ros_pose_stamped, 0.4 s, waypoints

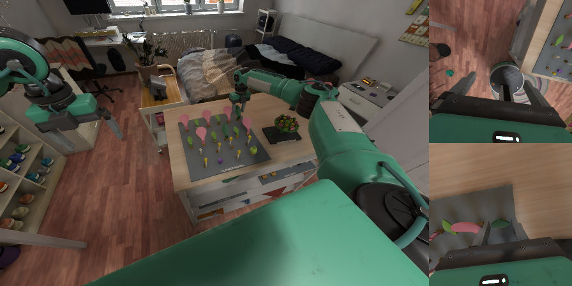R 746 -415 905, -6 0 -100, -7 -100 0, 48. L 502 192 1143, 0 0 -100, 0 -100 0, 110. Base. Camera 138 -19 1443, 60 -24 -76, -36 -93 1
right_pose: {position: {x: 0.7463, y: -0.4151, z: 0.9046}, orientation: {x: 0.999, y: -0.034, z: -0.029, w: 0.000}}
right_gripper: {position: 0.0482}
left_pose: {position: {x: 0.5024, y: 0.1921, z: 1.1427}, orientation: {x: 1.000, y: 0.000, z: -0.001, w: 0.000}}
left_gripper: {position: 0.1100}
base: {forward: 0.0000, left: 0.0000, turn_left: 0.000}

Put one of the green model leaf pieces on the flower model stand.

right_pose: {position: {x: 0.7464, y: -0.4151, z: 0.9051}, orientation: {x: 0.999, y: -0.035, z: -0.026, w: -0.002}}
right_gripper: {position: 0.0292}
left_pose: {position: {x: 0.5022, y: 0.1913, z: 1.1429}, orientation: {x: 1.000, y: 0.001, z: -0.001, w: -0.001}}
base: {forward: 0.0003, left: 0.0001, turn_left: 0.000}
